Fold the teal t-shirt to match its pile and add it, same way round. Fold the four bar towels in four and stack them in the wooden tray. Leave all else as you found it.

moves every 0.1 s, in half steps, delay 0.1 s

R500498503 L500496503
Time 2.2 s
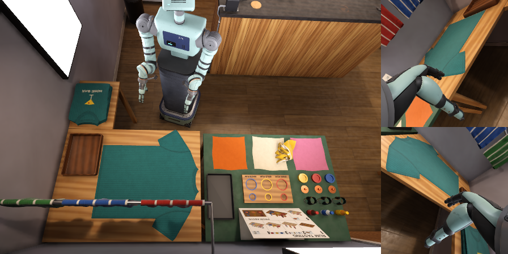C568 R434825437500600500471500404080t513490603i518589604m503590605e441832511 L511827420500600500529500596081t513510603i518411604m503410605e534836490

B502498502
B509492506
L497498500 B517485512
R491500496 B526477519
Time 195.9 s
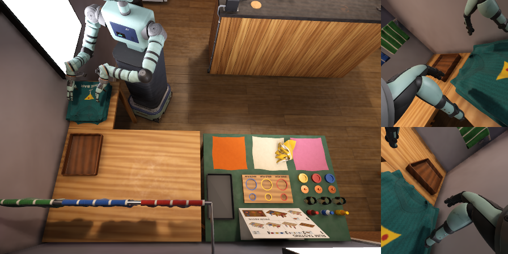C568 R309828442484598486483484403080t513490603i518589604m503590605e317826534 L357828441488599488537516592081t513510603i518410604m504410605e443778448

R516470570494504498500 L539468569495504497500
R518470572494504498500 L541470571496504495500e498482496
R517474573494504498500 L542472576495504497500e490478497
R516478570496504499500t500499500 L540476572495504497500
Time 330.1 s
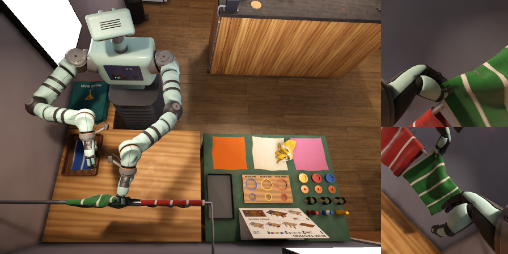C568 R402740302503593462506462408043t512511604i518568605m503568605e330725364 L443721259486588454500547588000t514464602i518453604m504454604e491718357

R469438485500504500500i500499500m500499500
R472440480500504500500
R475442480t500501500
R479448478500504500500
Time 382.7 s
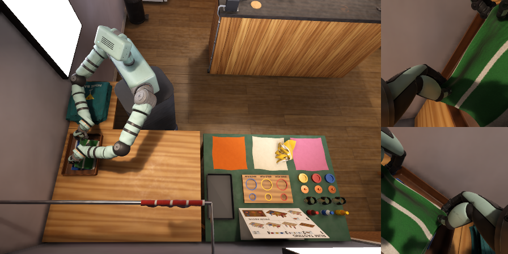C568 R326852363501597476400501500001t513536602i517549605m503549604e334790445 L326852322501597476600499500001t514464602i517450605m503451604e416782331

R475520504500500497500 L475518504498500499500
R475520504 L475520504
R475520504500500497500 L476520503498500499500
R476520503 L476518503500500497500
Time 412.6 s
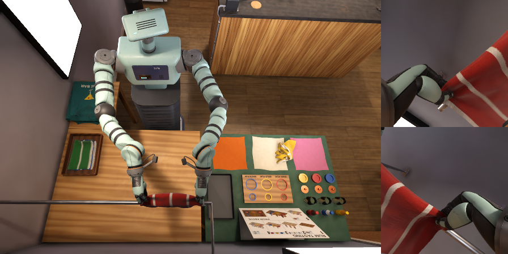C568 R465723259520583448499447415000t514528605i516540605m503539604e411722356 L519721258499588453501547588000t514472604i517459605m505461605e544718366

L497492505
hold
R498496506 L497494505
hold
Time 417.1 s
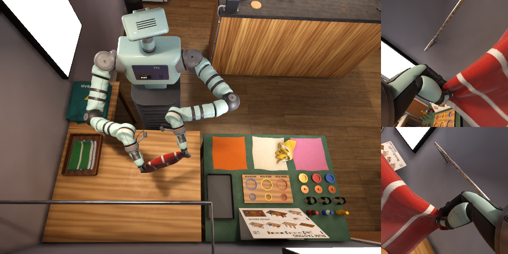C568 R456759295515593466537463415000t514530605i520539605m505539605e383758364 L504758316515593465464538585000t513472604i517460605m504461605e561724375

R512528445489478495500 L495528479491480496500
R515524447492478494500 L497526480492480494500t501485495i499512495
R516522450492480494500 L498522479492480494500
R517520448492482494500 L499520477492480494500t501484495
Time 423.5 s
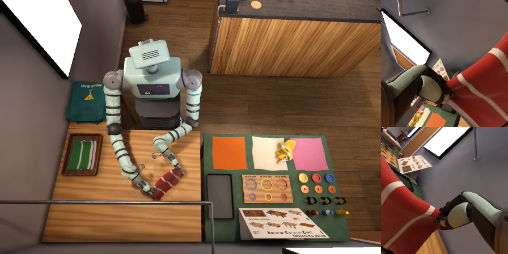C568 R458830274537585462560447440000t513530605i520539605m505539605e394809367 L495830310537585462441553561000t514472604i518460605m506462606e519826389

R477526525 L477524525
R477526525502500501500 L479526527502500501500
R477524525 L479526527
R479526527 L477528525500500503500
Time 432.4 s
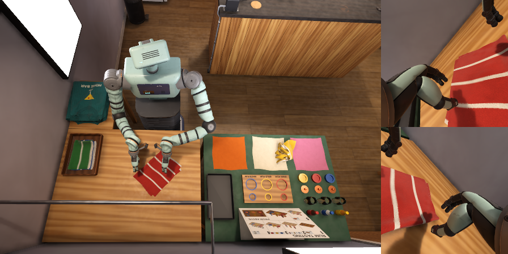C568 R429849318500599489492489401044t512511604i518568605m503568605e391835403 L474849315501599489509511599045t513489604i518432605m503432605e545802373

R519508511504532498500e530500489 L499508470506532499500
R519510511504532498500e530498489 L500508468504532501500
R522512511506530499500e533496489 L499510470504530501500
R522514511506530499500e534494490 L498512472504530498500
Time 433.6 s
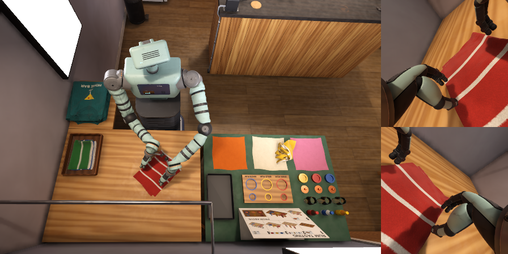C568 R443860323500600499434499425044t512511604i518568605m503568605e411832398 L473860296500600500567500575045t513489604i518432605m503432605e536790364

R499498502500500500500
hold
hold
hold
R496496502 L498496503
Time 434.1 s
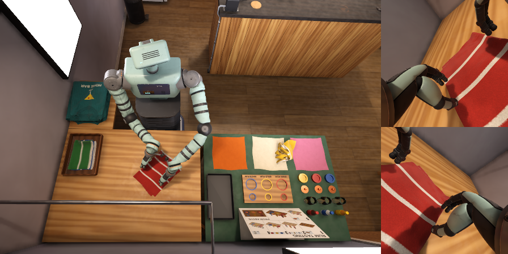C568 R443860323500600500433500425044t512511604i518568605m503568605e412832398 L473860296500600500567500575045t513489604i518432605m503432605e536791364

L497496505
hold
hold
hold
R500502503 L500502503
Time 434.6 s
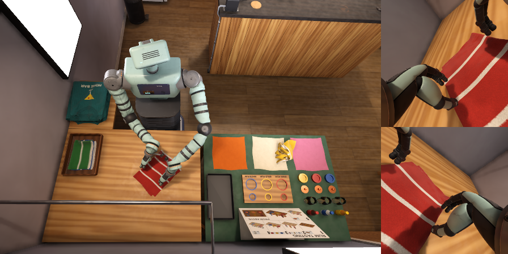C568 R442860323500600500434500425044t512511604i518568605m503568605e411832398 L472860297500600500567500575045t513489604i518432605m503432605e536791364

R500508503e490498490 L500508503
R500516503e485496487 L500514503
R500520503e485496490 L502518504
R502522504e489498492 L504520505
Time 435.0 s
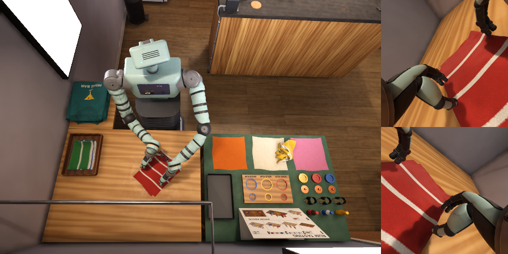C568 R443863323500600500433499425044t512511604i518568605m503568605e409832397 L473863297500600500567500575045t513489604i518432605m503432605e535792364

R502522504 L502522504
R502522504 L502522504
R502522504 L502520504
R502518504 L502514504
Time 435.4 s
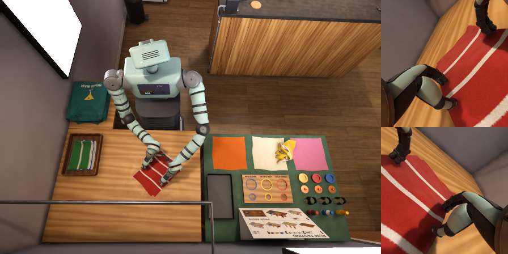C568 R443868324500600500434499425044t512511604i518568605m503568605e408832396 L474868297500600500567500575045t513489604i518432605m503432605e534795365

R500510503 L499508504
R500504503 L500504503
hold
hold
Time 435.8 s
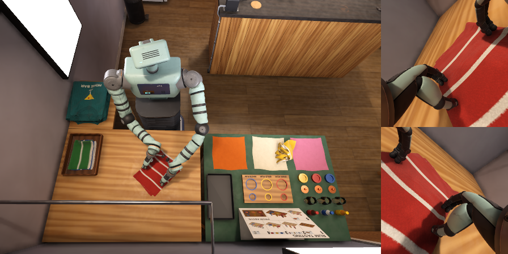C568 R444870324500600499433499425044t512512604i518568605m503568605e407832396 L474870297500600499567501575045t513489604i518432605m503432605e533796366

Rt501498500i499500500
Rt501501500i499498500m500497500 Lt500498500i500502500m501502500
Rt501506500i500496500m500498500 Lt500494500i500504500
Rt501512498i500492499m500496499 Lt501488499i500508500m500503500
Rt501518497i500489498m500495499 Lt501482497i499511499m500505500
Rt501515497i500490498m500494499 Lt501484497i499510498m500506499
Rt501510498i500492499m500495500 Lt501491498i500508498m500506499
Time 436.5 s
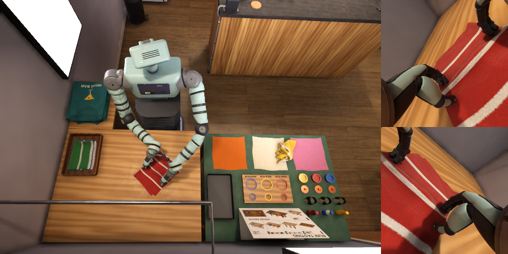C568 R444871324500600499434499425029t513521603i518562605m503564604e407832396 L474870297500600500567501575030t513479604i518439605m503435605e532796366

Rm500496500 Lt500498500i500504500m500504500
R500500503t500500501i500498500 Lt500503501i500500501m500501501
Rt500500501i500498500m500498500 Lt499510503i500496502m500499502
Rt499499502m500498501 Lt499509502m500500501
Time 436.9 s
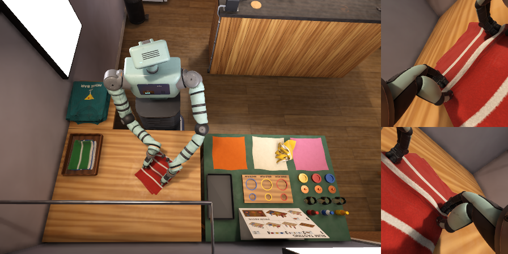C568 R444871324500600499433499425014t514530602i518555604m503558604e407832396 L474870297500600500567501575018t514472603i517445604m504440604e532797366

Rt500500501 Lt499504501i500498501m500501501
Rt500506498i500495499m500496500 Lt500498500i500501500m500499501
Rt500504499i500496500 Lt501491499i500505499m500501500
Rt499500500i500498500m500498500 Lt501486497i500508498m500503499
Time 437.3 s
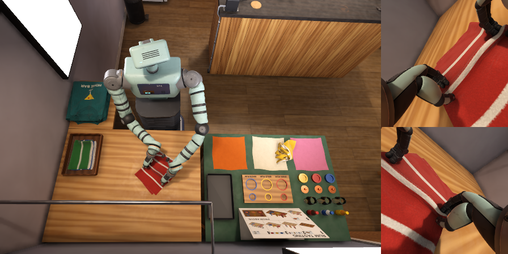C568 R444871324500600499434499425011t514531602i518553604m503556604e408832396 L474870297500600500567501575023t513478604i517444605m504441605e532796366

Rt500499501 Lt501486496i500509498m500504499
Rt500502500i500498500m500498500 Lt501489496i500508498m500504499
Rt500504499i500497500 Lm500503500
Rt500507498i500494499m500496500 Lt500494498i500505498m500503500
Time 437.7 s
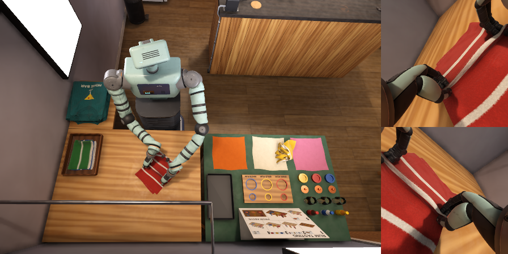C568 R444871324500600499433499425006t514533602i518551604m503553604e408832396 L474870297500600500567500575004t514464601i518451604m504445603e532797366

Rt501508497i499494498m500496499
Rt501508497i499494498m500496499 Lt500494498i499506498m500502500
Ri500494498m500496499 L502500504500498500500m500502500
Lt500494498
Li500507498m500502500
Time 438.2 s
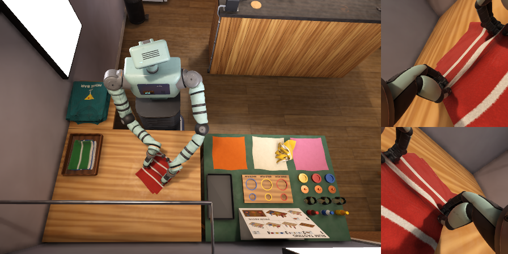C568 R444871324500600499434499425001t513536602i517549604m503550603e408832396 L474870297500600500566501575003t514464601i517451604m504447604e533797366

Rt501507497 L500500503t501493498m500502500
Ri499494498
Li500508497m500503499
Lt500492497
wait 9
R499490502 L499492504
R499478502 L499480504
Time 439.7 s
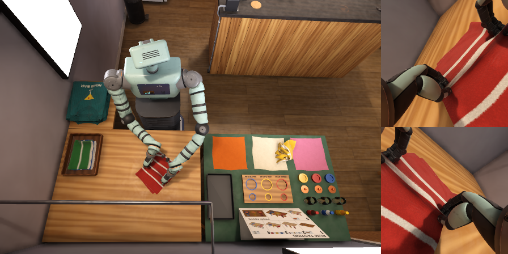C568 R444871324500600499434499425001t513536602i517548604m503550604e408832396 L474870297500600499566501575002t514464602i518451604m503448604e533797366

R499464502t501508497 L500464503m500502500
R500452503e501494491 L500454503e514470490
R500450503e497492483 L499450504
R499450502i500493498m500497499e502494487 L500450503i499509497m500502499
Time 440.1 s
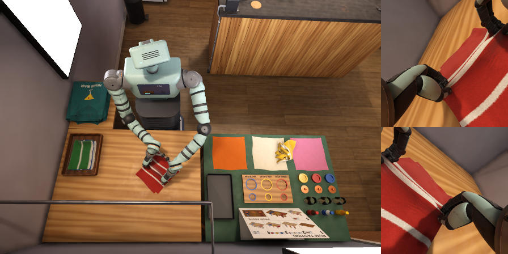C568 R444864324500600500434500425001t513536602i517548604m503550604e408832396 L474864297500600500566501575001t514464602i518451604m503449604e536792365

R498448499498498499500e504494488 L500448500500500497500
R501446498498496496500e500492486 L503446500498498496500
R504446498498496496500t501509497e503490485 L507446500496496495500t501491497
R505448496498498496500e504488481 L507446500496496495500
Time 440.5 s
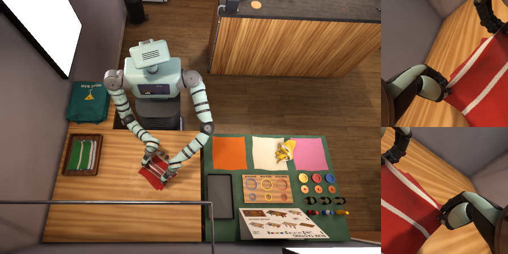C568 R444853323502600499435500424001t513535602i518548604m503549603e408831394 L474853297501600499566500576001t514464602i517451604m503449604e540786363

R508452496496498495500e502488480 L510452500496498495500
R510458497495498497500i499492497m501497499e504490483 L513458499496498495500m500502500
R513466499497496498500e506492487 L516466502
R516472502498496496500e504492488 L521472505497496498500t501491496i500510497m500503499
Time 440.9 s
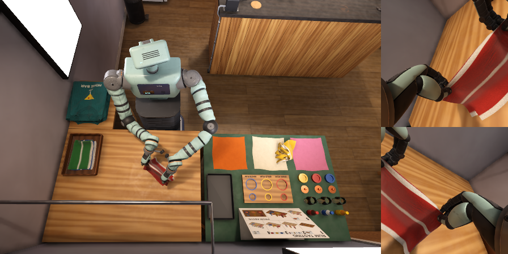C568 R446842322505600496436500423000t513536602i517549604m504549604e410828390 L477842296506600495564500577001t514464602i517451605m503449604e545778363

R521476505498496496500e503490485 L526476509497496498500
R529478508497496498500e504488483 L533478509498496496500t501490496
R536480508497496498500e507488483 L541480512498496496500
R537482509498496496500e510486483 L544482514498496496500i499510496
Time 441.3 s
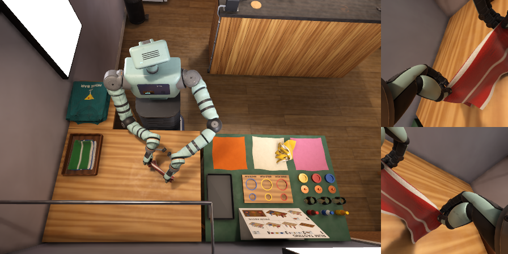C568 R451838322507600494439500421000t513536602i517549604m504549604e411827388 L483838297507600494562500579001t514464603i518452605m503450604e549776364

R542482510498496496500e513486482 L547484516498496496500
R545482512498496496500e516484482 L549484518498496496500
R547486514498496496500e514482483 L551486519498496496500
R547486514496496495500e514480480 L551486519498496496500
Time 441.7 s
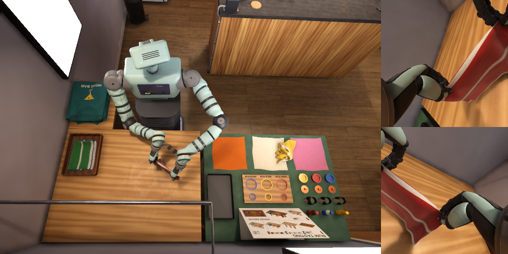C568 R461835324510599493441500419000t513536602i517549604m504549604e414824384 L494835300510599492559500581001t514464603i517452605m503450604e558773369

R547488514496496495500e514480480 L551486519498496496500
R545490512498496496500e514478480 L549488518498496496500
R542488513498498496500e512476479 L544490517
R540490513498498496500e512478479 L543492516500498497500
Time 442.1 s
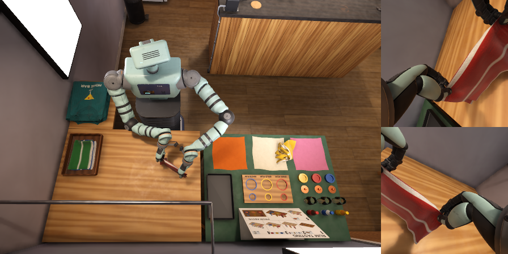C568 R472833327512599491443499418000t513536602i517549604m504549604e418819381 L505832304513599490557501582001t513464603i517452605m503450604e566769375

R538492515e514478480 L543492516498498496500
R538492515500498497500e516476482 L542492517498498496500
R540490516498498496500e517474483 L543492518
R542492517498498496500e519472484 L542492520500498497500
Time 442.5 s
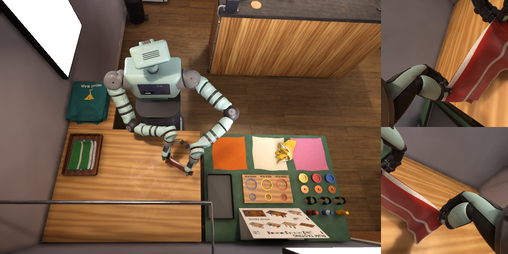C568 R481831329514598490444499417000t513536602i517549604m504549604e422814377 L515831307515598489555501583001t513464603i517452605m503450604e573767380

R539492518e519470484 L541492519
R539492518500498497500e522470483 L541494519500500497500
R541494519e523470485 L542494520498500496500
R539494521498500496500e525468486 L542494520
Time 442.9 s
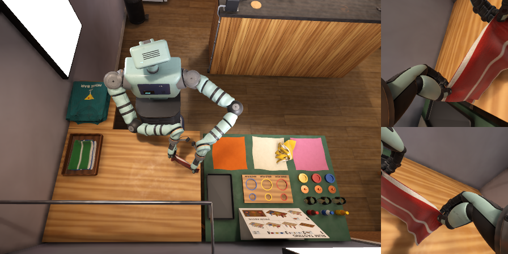C568 R491830333516598489445499416000t513536602i517549604m504549604e427808374 L525830311517598489555500584001t513464603i517452605m503450604e578764387

R539492521498498496500e524464487 L542494520498498499500
R541492522e527462490 L541494522500498497500
R541494522500498497500e530462492 L541494522500498497500
R538496522498500496500e528464495 L539496521
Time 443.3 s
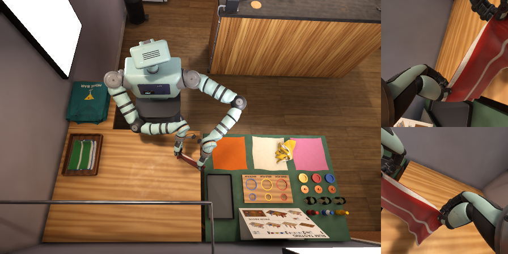C568 R501830337518598488446499416000t513536602i517549604m504549604e433801371 L535830315519597488554500584001t513464603i517452605m503450604e583761394

R531494519e524472500 L532496518498500499500
R521494512500498497500 L522496513498500496500
R510496510 L511496508
hold
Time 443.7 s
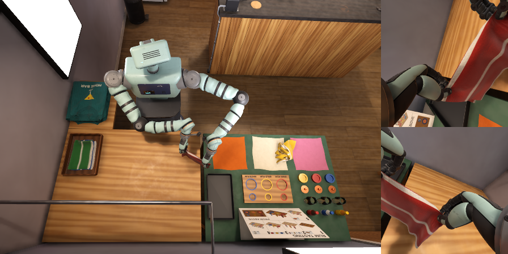C568 R508830340520597487446499416000t513536602i517549604m504549604e438795371 L543829319520597487554500584001t513464603i517452605m503450604e586759400

hold
hold
hold
hold
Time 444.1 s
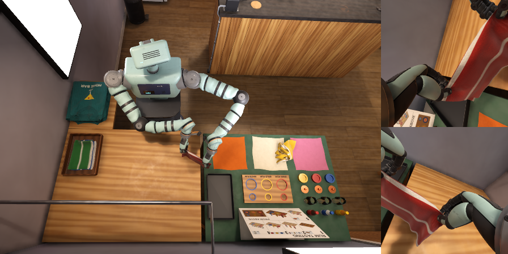C568 R509830340520597487447500415000t514536602i517549604m504549604e438796371 L543829319521597487554500584001t513464603i517452605m503450604e586759400

hold
hold
hold
hold
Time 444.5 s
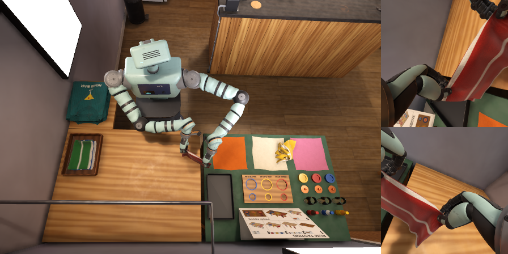C568 R509830340520597487447500415000t514536602i517549604m504549604e438796371 L543829319521597487554500584001t513464603i517452605m503450604e586759400

hold
hold
hold
hold
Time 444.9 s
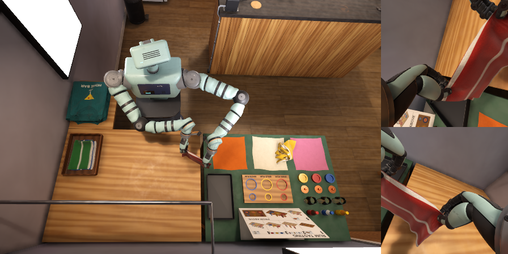C568 R509830340520597487447500415000t514536602i517549604m504549604e438796371 L543829319521597487554500584001t513464603i517452605m503450604e586759400

hold
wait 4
B499498496
B497492484
L496496502500500500500 B494483466
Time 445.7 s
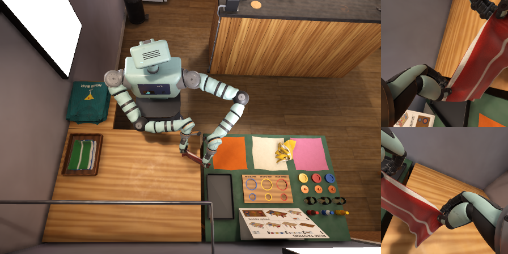C568 R507830340520597487446500416000t514536602i517549604m504549603e438796372 L542830318520597487555500584001t513464603i517452605m503450604e585759400

B491475451
B488471443
R489494505 B488470443
B490474450
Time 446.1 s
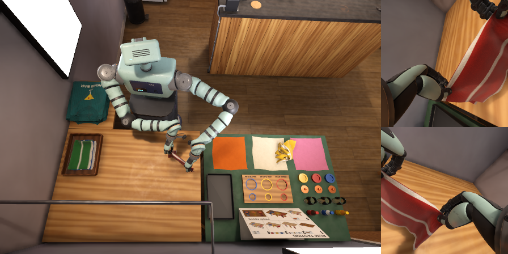C568 R479830338518597484434500425000t513536602i517549604m504549604e418796378 L510829311518597484567500574001t514464603i517452605m503450604e569759386

B493481463
B496491481
B499498491
B501499488
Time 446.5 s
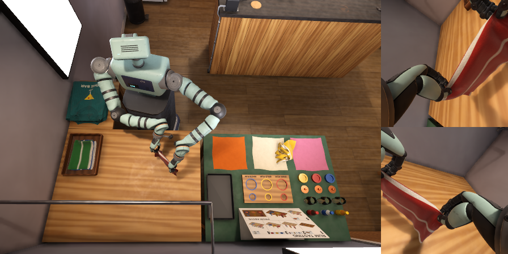C568 R462829339517597482427500431000t513536602i517549604m504549604e404795387 L490829310517597482573500568001t514464603i517452605m503450604e554759377

B501497477
B501496465
B502494454
B502493445
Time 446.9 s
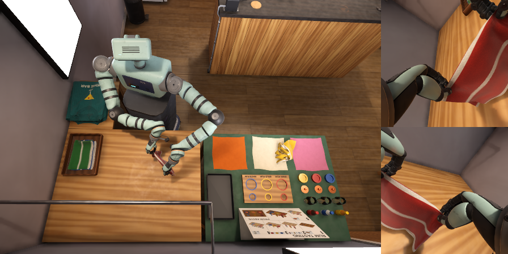C568 R450830337514597481420500440000t513536602i517549604m504549604e395796391 L475829304514597481580500560001t514464603i517452605m503450604e543759365

B502492438
B502491432
B502491427
B502491424
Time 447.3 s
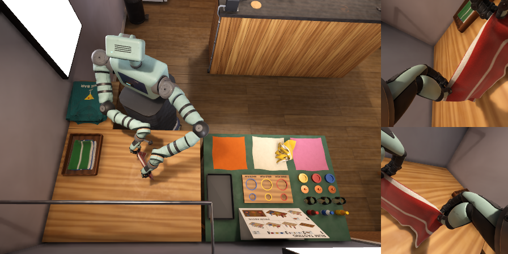C568 R427830337511597479411500454000t513536602i517549604m504549604e384795398 L445830301511597478589500545001t514464603i517452605m503450604e527759351

B502490423
B502490424
B502491427
B502492432
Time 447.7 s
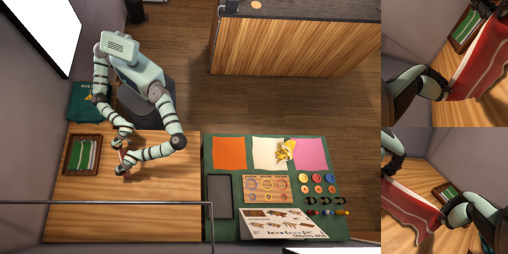C568 R396830343506597477403500477000t513536602i517549604m504549604e369796413 L406829304506597476597500523001t514464603i517451605m503450604e497759333

B502492438
B501493445
B501494454
B501495465
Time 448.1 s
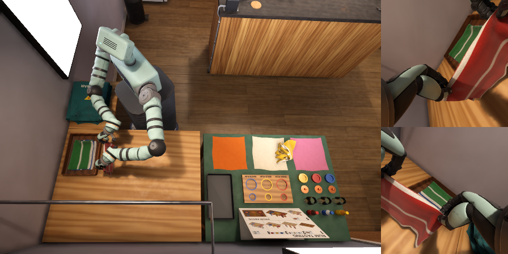C568 R374830353501597476400500495000t513536602i517549604m504549604e360795427 L377830312501597476600500505001t514464603i517451605m503450604e470759325

B501497476
B501499487
hold
hold
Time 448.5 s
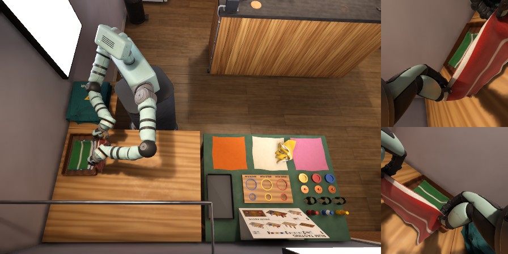C568 R367830357500597476400500501000t513536602i517549604m504549604e357795433 L367829317499597476600500498001t514464603i517451605m503450604e459759322

hold
hold
hold
hold
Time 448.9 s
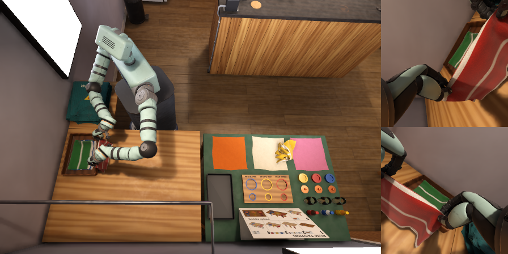C568 R368830357500597476400500501000t513536602i517549604m504549604e357795433 L367829316499597476600500498001t514464603i517451605m503450604e459759322

hold
hold
hold
hold
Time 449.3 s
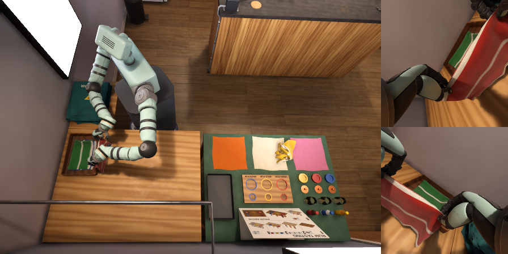C568 R367830357500597476400500501000t513536602i517549604m504549604e357795433 L367829316499597476600500498001t514464603i517451605m503450604e459759322

hold
hold
hold
hold
